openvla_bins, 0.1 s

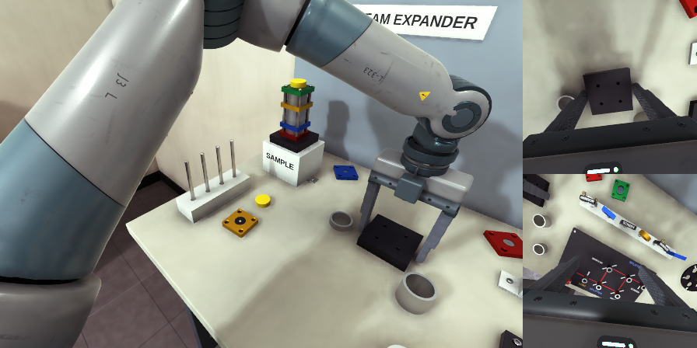R 464 98 132, 0 82 57, 92 22 -32, 128. L 249 122 485, 0 82 57, 73 39 -57, 99. Base. Head 23 35. Camera 397, 0 -82 -57

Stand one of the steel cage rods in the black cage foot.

128 128 128 128 128 128 255 128 114 119 128 128 128 197 128 128 128 128 128
